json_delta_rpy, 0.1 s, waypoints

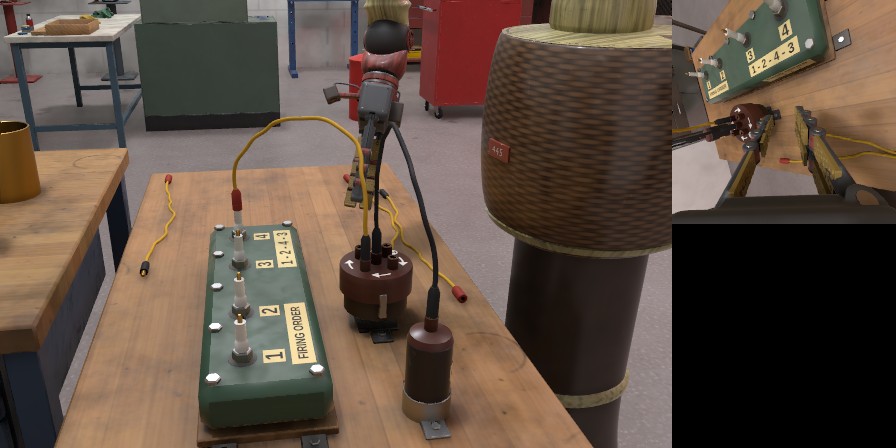R 438 -40 139, 36 45 -82, -33 -76 -56, 34. Base. Camera 803 908 512, -30 -87 -39, -95 32 0

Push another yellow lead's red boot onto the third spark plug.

{"arm": {"position": {"x": -94.3, "y": 107.7, "z": -11.4}, "rotation": {"roll": -10.1, "pitch": 32.5, "yaw": -49.4}}, "base": {"forward": 0.5, "left": 0.2, "turn_left": 0.0}}
